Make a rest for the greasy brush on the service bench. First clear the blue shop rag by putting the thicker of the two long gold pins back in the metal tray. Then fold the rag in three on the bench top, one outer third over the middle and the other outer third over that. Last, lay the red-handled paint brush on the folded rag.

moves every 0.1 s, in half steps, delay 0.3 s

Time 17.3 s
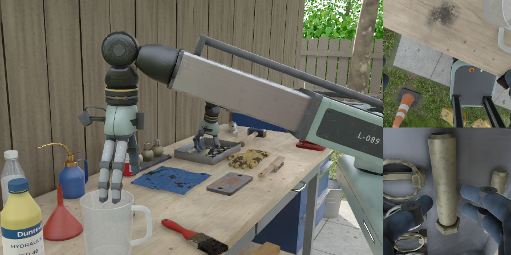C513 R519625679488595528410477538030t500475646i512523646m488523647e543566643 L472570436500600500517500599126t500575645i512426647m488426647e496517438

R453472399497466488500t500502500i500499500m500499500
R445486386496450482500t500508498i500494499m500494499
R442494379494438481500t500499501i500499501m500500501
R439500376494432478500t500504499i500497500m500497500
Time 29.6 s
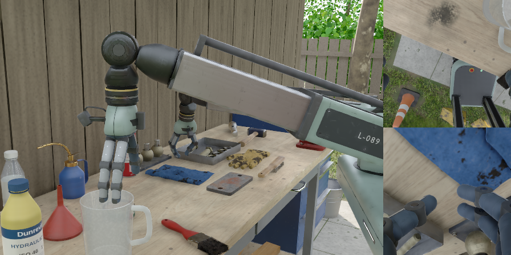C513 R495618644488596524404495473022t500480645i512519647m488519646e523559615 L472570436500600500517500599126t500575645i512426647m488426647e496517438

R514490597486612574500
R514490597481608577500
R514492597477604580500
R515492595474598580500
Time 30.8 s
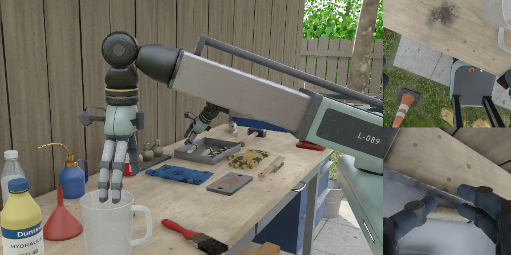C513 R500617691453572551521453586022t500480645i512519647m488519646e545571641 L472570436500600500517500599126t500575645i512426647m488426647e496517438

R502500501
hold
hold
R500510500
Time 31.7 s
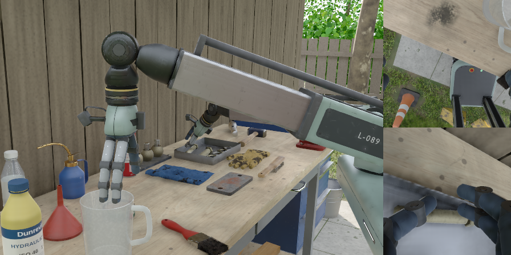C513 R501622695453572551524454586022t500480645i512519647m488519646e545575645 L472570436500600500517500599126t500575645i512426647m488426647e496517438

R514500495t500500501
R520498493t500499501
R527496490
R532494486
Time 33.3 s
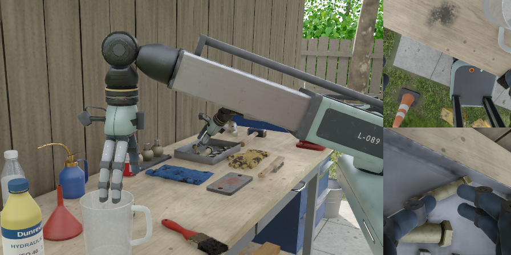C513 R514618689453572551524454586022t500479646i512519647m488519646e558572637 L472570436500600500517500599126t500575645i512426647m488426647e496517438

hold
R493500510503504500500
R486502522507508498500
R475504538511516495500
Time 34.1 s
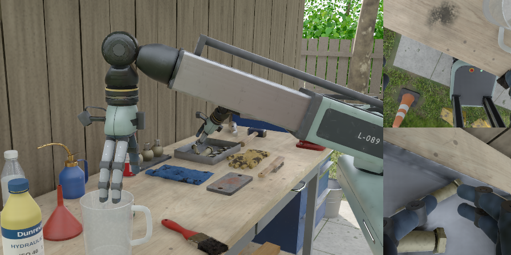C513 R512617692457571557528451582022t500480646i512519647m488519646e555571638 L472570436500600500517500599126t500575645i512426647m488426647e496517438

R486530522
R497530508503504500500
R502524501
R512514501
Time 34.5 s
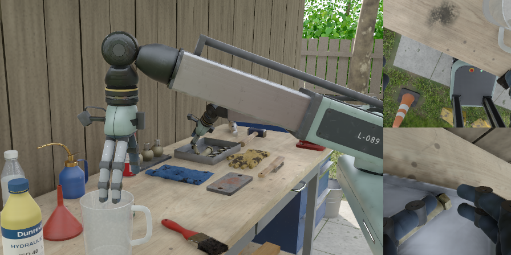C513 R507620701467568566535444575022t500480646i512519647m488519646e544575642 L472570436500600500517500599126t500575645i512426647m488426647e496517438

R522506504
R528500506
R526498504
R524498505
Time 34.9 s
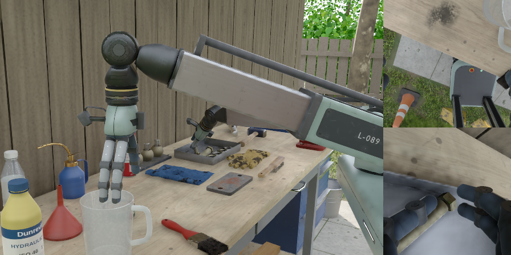C513 R507624702468567566536444575021t500480646i512519647m488519646e543579642 L472570436500600500517500599126t500575645i512426647m488426647e496517438

R525500503t500499500
R523500502
R524500500
R523498499
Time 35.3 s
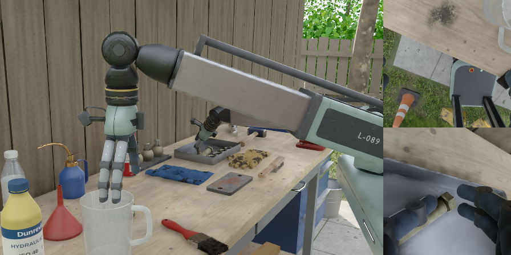C513 R511624702468567566536444575021t500480646i512519647m488519646e547580643 L472570436500600500517500599126t500575645i512426647m488426647e496517438

R521498498
R514492498
R508484499
R501470498
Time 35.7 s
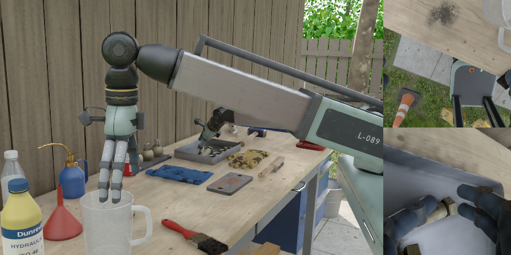C513 R515624703468568566536444575022t500480645i512519647m488519646e550580643 L472570436500600500517500599126t500575645i512426647m488426647e496517438

R496458495498500499500
R491454481492502497500
R488456472488502496500
R490470473488502496500
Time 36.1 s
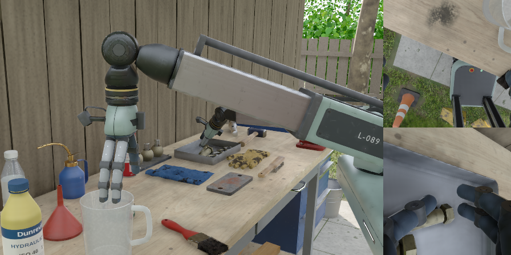C513 R517622703468568566536444575022t500480645i512519647m488519646e552578643 L472570436500600500517500599126t500575645i512426647m488426647e496517438

hold
R498492493
hold
hold
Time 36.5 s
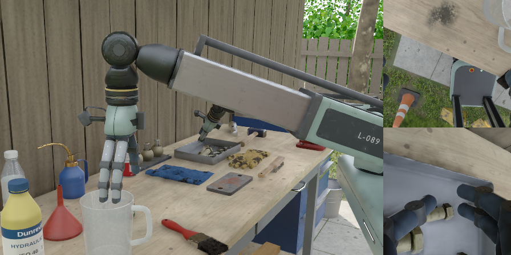C513 R515615699470572563535447577022t500480645i512519647m488519646e550570641 L472570436500600500517500599126t500575645i512426647m488426647e496517438

hold
R499498492497502500500
R497498480491502499500
R489498460484504495500
R485498442476506492500
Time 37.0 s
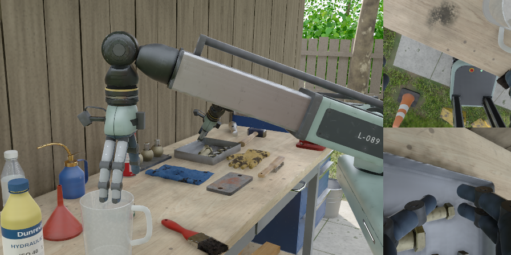C513 R515615698470573562535448578022t500480645i512519647m488519646e549569641 L472570436500600500517500599126t500575645i512426647m488426647e496517438

R481498424470508490500
R479498410464508488500
R476498404459508488500
R476498401458510487500
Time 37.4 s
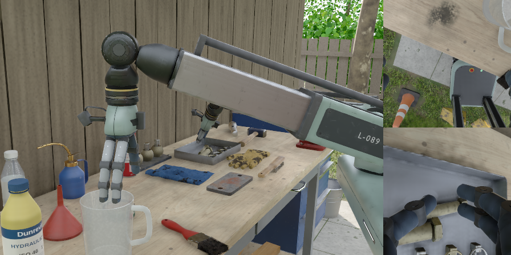C513 R513615691474579555536455582022t500480645i512519647m488519646e547567639 L472570436500600500517500599126t500575645i512426647m488426647e496517438

R474498400459510485500
R476500401459510485500
R477500399459510485500
R481500397460512483500
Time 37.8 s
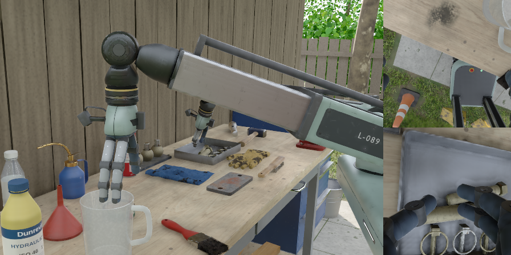C513 R510616675482591537538472588022t500480645i512519647m488519646e539561635 L472570436500600500517500599126t500575645i512426647m488426647e496517438

R485504395463510486500
R488510397468510486500
R486520408474508488500
R482530423480506490500
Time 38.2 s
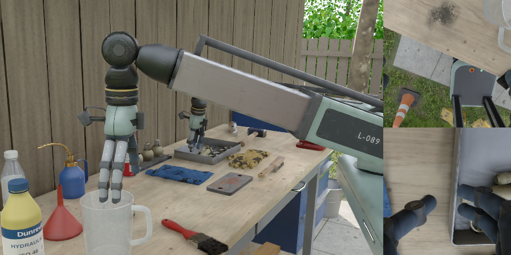C513 R506616657493598516542489590022t500480645i512519647m488519646e530557631 L472570436500600500517500599126t500575645i512426647m488426647e496517438

R479536440
R479538457
R482532470
R488524479
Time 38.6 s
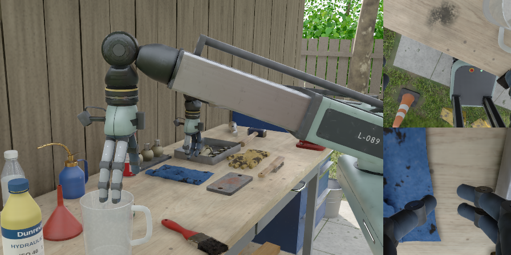C513 R504620642499600502546499589022t500480645i512519647m488519646e524559626 L472570436500600500517500599126t500575645i512426647m488426647e496517438

R494512488
hold
hold
hold
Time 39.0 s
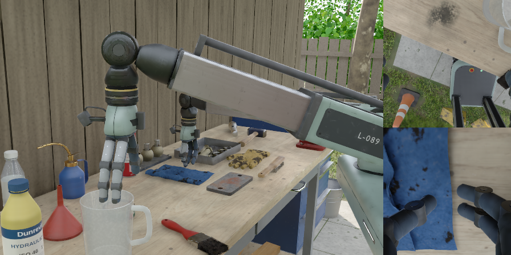C513 R501626637500600500546500589022t500480645i512519647m488519646e521564622 L472570436500600500517500599126t500575645i512426647m488426647e496517438

R501500498
R500508497
R498518496
R498526496
R500528497
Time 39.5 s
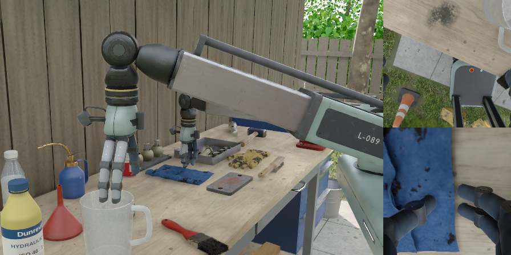C513 R501626636500600500546500589022t500480645i512519647m488519646e521564621 L472570436500600500517500599126t500575645i512426647m488426647e496517438

R500524497
R501516498
hold
hold
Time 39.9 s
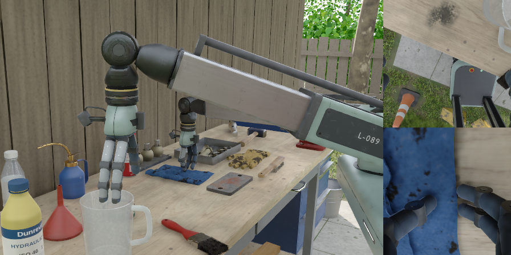C513 R500631636500600500546500589022t500480645i512519647m488519646e520568620 L472570436500600500517500599126t500575645i512426647m488426647e496517438

R501512498498500499500
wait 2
R501510498
R501508498t500504501i500495500m500496501
hold
R500508500t500504500i500495500m500496500
Rt500505500i500495500m500494500
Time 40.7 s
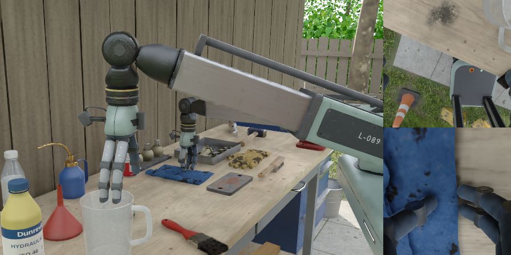C513 R500631636499600500546500589022t500480645i512519646m488519646e521569621 L473570436500600500517500599126t500575645i512426647m488426647e496517438

Rt500505500i500495500
Rt500505500i500495500m500495500
Rt500505500i500495500m500495500
Rt500504500i500495500m500495500
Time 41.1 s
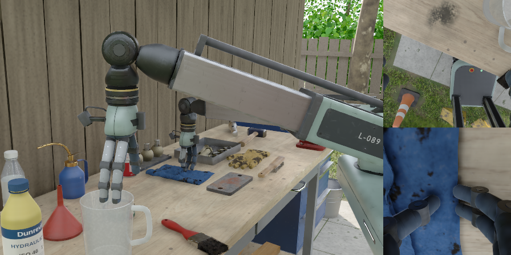C513 R500631635500600500546500589014t500484645i512514647m488516647e520568621 L473570436500600500517500599126t500575645i512426647m488426647e496517438

Rt500504500i500495500m500495500
Rt500504500i500494500m500494500
Rt500505500i500494500
Rt500505500i500494499m500494499
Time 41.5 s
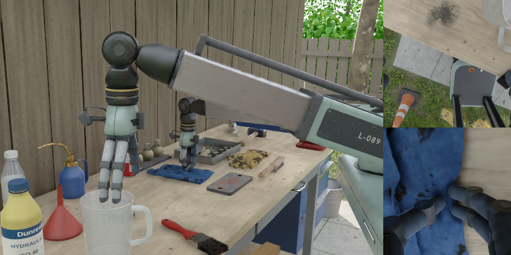C513 R500631636500600500546500589003t500490645i512509647m488511647e520568621 L473570436500600500517500599126t500575645i512426647m488426647e496517438

Rt500500499i500494499m500494499
Rt500500499m500493499
Rt500502499i500496499m500496499
Rt500506498i500495498m500497498
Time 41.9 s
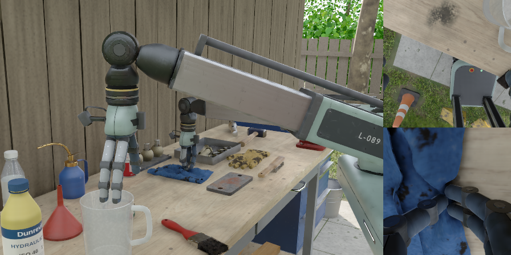C513 R500631636500600500546500589000t500492646i512506648m488507647e520568621 L473570436500600500517500599126t500575645i512426647m488426647e496517438

Rt500510497i500493497m500495497
Rt500512495i500491496m500493496
hold
hold
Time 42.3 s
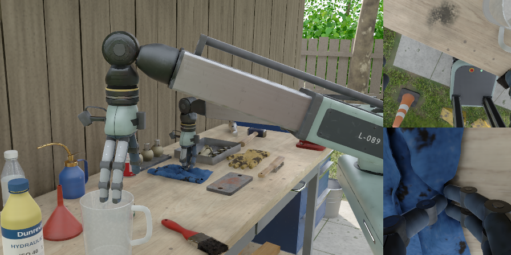C513 R500631636500600500546500589000t500492646i512505647m488505647e520568621 L473570436500600500517500599126t500575645i512426647m488426647e496517438

R500502497
R500494497
R498478493
R494460488
R491448479
R487450471
R483458463
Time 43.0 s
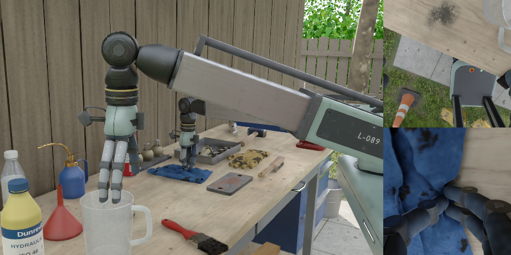C513 R500630635500600500546500589000t500493646i512505647m488505647e520568620 L472570436500600500517500599126t500575645i512426647m488426647e496517438

R479466457
R475480452
R473494448
R475510450
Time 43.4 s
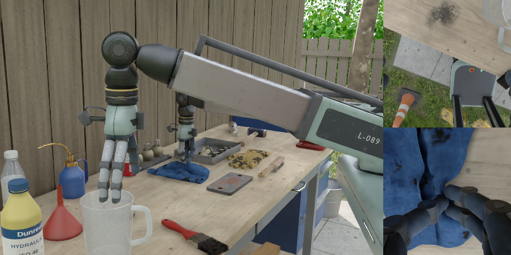C513 R498622631500600500546500589000t500493646i512505647m488505647e519561617 L472570436500600500517500599126t500575645i512426647m488426647e496517438

R477522454
R481534461
R486542472
R491538481
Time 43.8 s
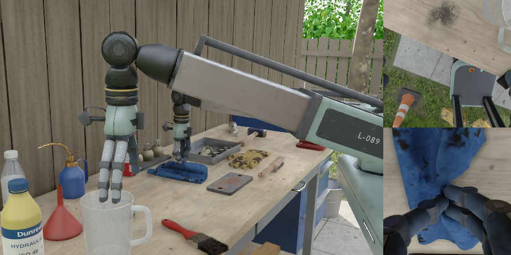C513 R494620623500600500546500589000t500493646i512505647m488505647e515559609 L472570436500600500517500599126t500575645i512426647m488426647e496517438

R495528489
R499516494
hold
hold
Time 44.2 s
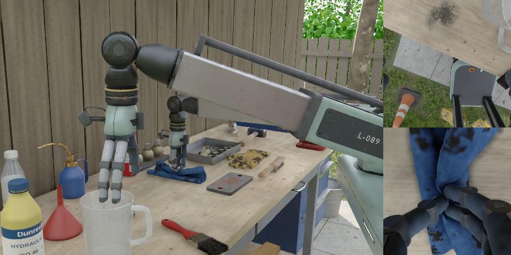C513 R491627617500600500546500589000t500493646i512505647m488505647e513565605 L472570436500600500517500599126t500575645i512426647m488426647e496517438

hold
R500498500
hold
hold
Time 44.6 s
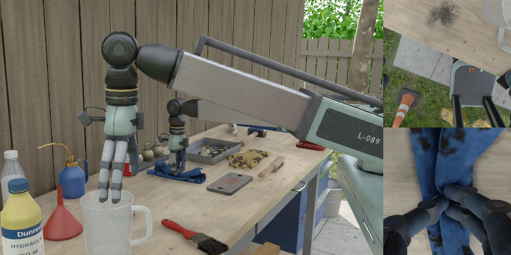C513 R491629617500600500546500589000t500493646i512505647m488505647e513567604 L472570436500600500517500599126t500575645i512426647m488426647e496517438

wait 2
Rt500507496i500494496m500496497
Rt500497498i500504498m500505499
Rt500488500i500513499m500513500
Rt500486501i500515500m500515501
Rt500489501m500511501
hold
Ri500502500
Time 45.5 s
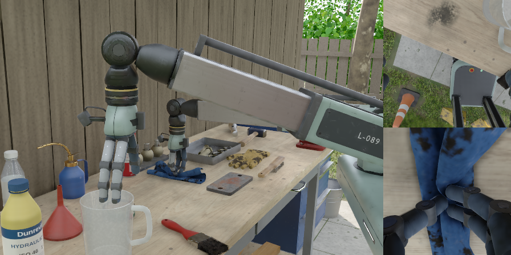C513 R491629617500600500546500589002t500490644i512509646m488509646e512567604 L472570436500600500517500599126t500575645i512426647m488426647e496517438

hold
R498498496497500500500
R495498489493500502500
R491496481488500506500
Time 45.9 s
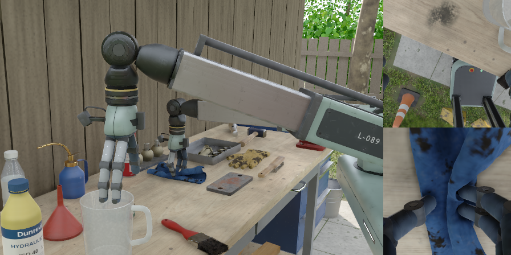C513 R491629617500600500546500589024t500479645i512520646m488520647e512567604 L472570436500600500517500599126t500575645i512426647m488426647e496517438

R487496473483500510500
R483496465484500508500
R479498460488500506500
R477496456
